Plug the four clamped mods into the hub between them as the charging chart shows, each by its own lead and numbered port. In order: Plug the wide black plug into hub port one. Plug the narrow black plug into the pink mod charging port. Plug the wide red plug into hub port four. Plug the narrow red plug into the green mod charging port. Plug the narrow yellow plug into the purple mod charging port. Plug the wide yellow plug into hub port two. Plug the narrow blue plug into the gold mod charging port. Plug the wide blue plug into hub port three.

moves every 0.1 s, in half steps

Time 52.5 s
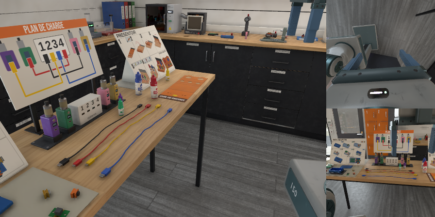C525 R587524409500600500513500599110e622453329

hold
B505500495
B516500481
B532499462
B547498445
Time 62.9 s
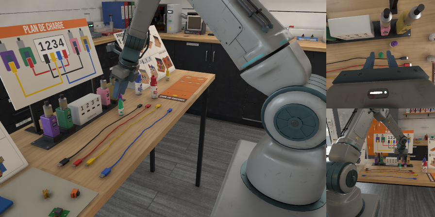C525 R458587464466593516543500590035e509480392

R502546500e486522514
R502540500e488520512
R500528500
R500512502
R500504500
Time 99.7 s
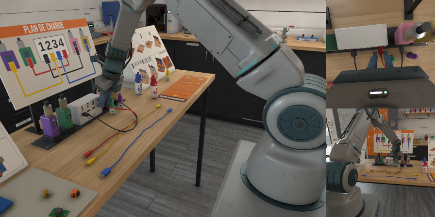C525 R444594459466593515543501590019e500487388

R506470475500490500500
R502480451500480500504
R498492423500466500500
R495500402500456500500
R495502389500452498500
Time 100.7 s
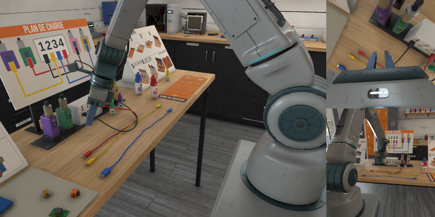C525 R442590414463593492477500597023e510473379

R497500389500452500500
R495502402500456498500
R495508420500464498500
R497516446498476500500
R502520471498488500500
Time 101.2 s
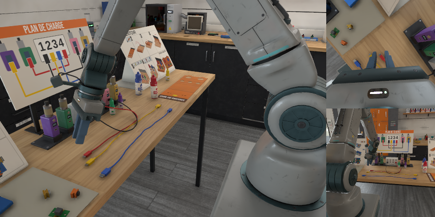C525 R441592391469593480445500584023e510471375

R500516490
R500510498500498500500
hold
hold
hold
hold
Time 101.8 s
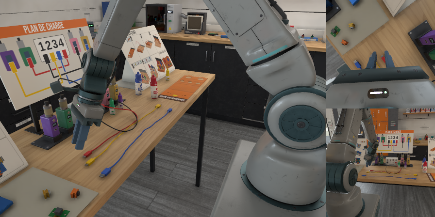C525 R441594390469593479443500582023e509472376

R503502504500494500500
R505504507500486500500
R508508511500474500500
R508510515500466500500e491516518
R511514517500460500500
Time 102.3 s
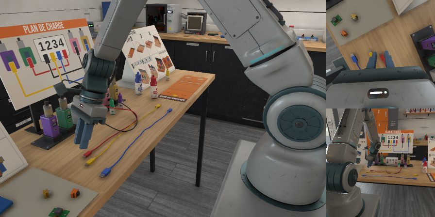C525 R443596392474593473428500570023e509474379

R513514516500460500500
R513514516500462500500
R513516516500466498500
R508526511500474498500
R505538505500486500500
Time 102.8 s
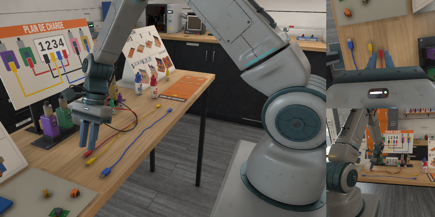C525 R446601396483593467411500546023e506479385

R502536502
R502526500
R500512500500500500500
hold
hold
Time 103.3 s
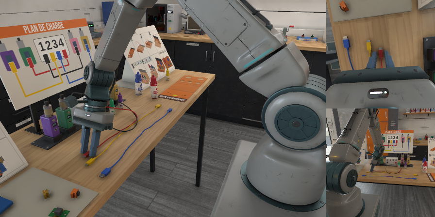C525 R446605396483593467411500545023e504483388

R500502500500500500490
hold
R500504500
hold
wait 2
R500504500500500500487
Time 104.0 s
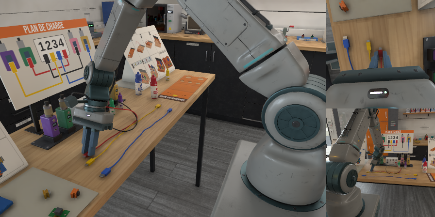C525 R446605396483593467411500545013e504483388

hold
hold
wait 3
R500490500
R498478500500504498500
R495468507500514500500
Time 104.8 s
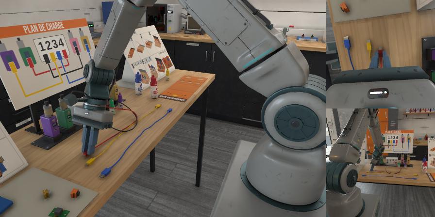C525 R445603396483593467411500546011e505482387

R492466515500528500500
R488466524500544500500
R485468531500554500500
R483470533500558500500e508480476
R484474537500560500500e504482473
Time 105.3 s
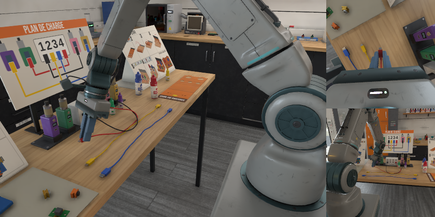C525 R442595402472593475435500576011e508476383

R483480535500562500500
R484484537502562500500
R484486537502562500500
R484488537500562502500
R486494537500562502500
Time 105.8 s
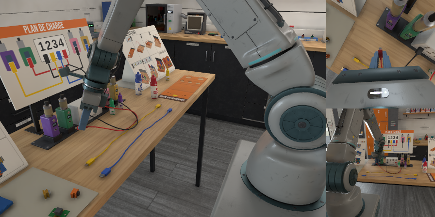C525 R438591412463593493484500599011e508474377

R488500538500560500500
R488504536502558500500
R487508534502556500500
R485510531500548500500
R482514527500538500500
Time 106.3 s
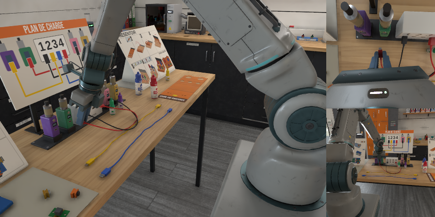C525 R435592421465593512533501594011e501477369

R479516522500522500500
R482514513
R489508506502502500500
R496502503
hold
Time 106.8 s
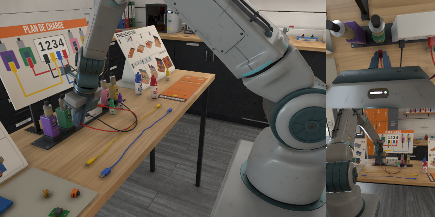C525 R431595424466593516543500590011e496481367

hold
hold
hold
hold
R493502505498500500500
R483502509e488514500
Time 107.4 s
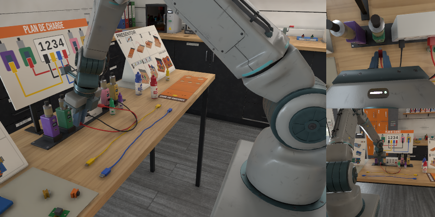C525 R431595424466593516542500591011e496481368

R481502511e486516498
R481500509
R483500509
R481500509
R479500509
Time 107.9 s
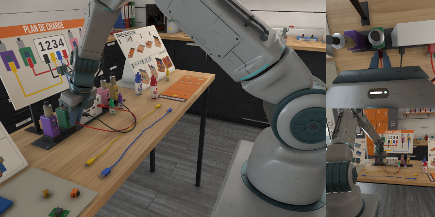C525 R427595426467593515542501591011e492485367

R476500512
hold
hold
R493500505
R498500500
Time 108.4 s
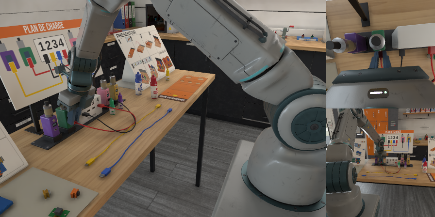C525 R426595426467593514542501591011e491486367

R502500500
R504500499
hold
hold
R502500500500500500500
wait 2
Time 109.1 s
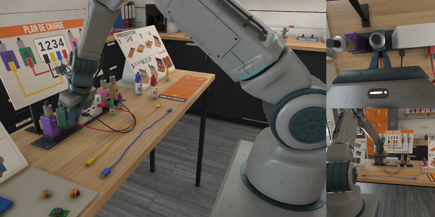C525 R426595426466593515542501591011e493485368

R504500499500500500511
hold
hold
hold
R500492498
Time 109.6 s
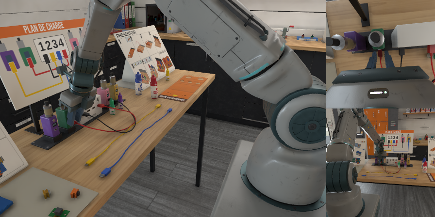C525 R427595426466593515542501591022e493485368

R504480497
R507472493500496500500
R512474488500490498500
R515480479500480498500
R517490469500466500500
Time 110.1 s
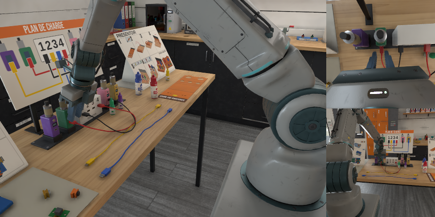C525 R429590424465593513536500593022e497480367

R522498460500454500500
R525502455500446500500
R526502449498444500500e533480527
R526500449498442500500
R526502449500442500500
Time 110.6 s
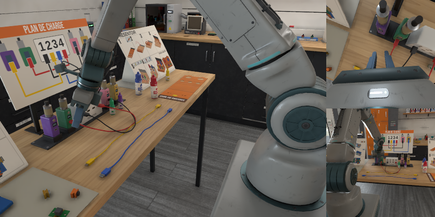C525 R435590412463593496491500600022e505474374

R529500451500442500500
R530502449500444498500
R529500451498444500500
R529500451498444500500
R531500453500444500500
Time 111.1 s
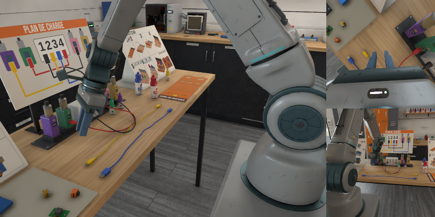C525 R442590400469593479444500583022e511472378

R529502453500444500500
R527502453500448498500e502498498
R524504462500456498500e497500496
R519508469500464500500e496504499
R513516480498474500500e493508505
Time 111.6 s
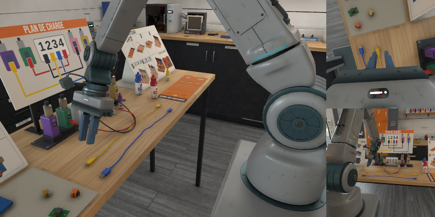C525 R448591389480593468415500552022e512471378

R507520491
R502516498500496500500
R502508500
hold
hold
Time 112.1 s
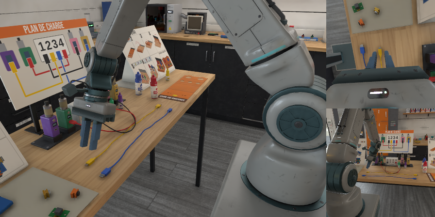C525 R450594388482593467412500547022e510473379

hold
R502512498
R504526497500498500500
R504544497
R504552497500496500500
R504544497
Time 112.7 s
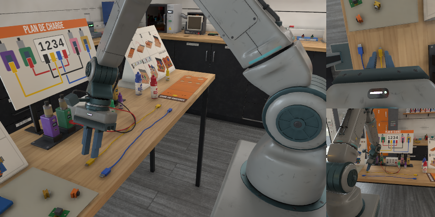C525 R450602387483593467411500545022e507477383

R502528498
R500512500
hold
hold
R500502500500500498491
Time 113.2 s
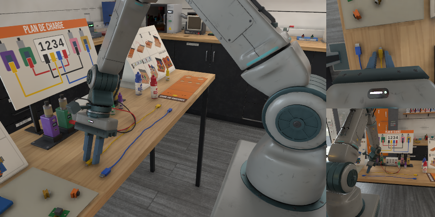C525 R450605387483593467411500545022e506479384

hold
hold
R502504500
hold
hold
R502504500500500500486
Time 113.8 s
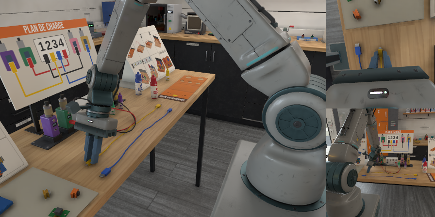C525 R450605387483593467411500545013e505479384

hold
hold
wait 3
R502490500
R500476500500504500500
R493468505500514500500
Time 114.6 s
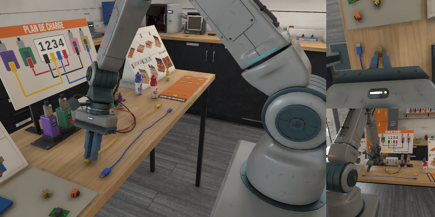C525 R450602387482593467412500547011e507478383

R486468512500528500500
R475468520500544500500
R472468525500554500500
R468470527500560500500
R468476529500560500500e499488470
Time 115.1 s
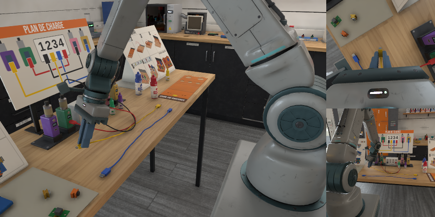C525 R444595393471593477439500579011e510473379

R468480529500560500500
R468484529500562500500
R468486529500562500500
R470490531502562500500
R470494531502562500500
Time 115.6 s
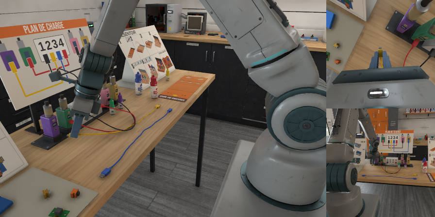C525 R436591401463593495489501599011e507472370

R472500529500560502500
R474504528500560502500
R474506530502558500500
R472510527502548500500
R471514523500536500500
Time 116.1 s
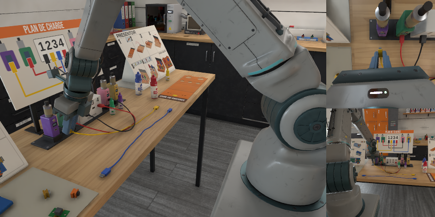C525 R429593408465593513536500593011e498477359

R477516518500522500500
R482514513e474524488
R489510506e485514494
hold
hold
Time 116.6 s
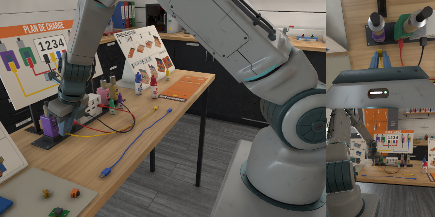C525 R425595410466593515542500591011e493482357

hold
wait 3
R493500505
R483500509
R480500511
R481500509
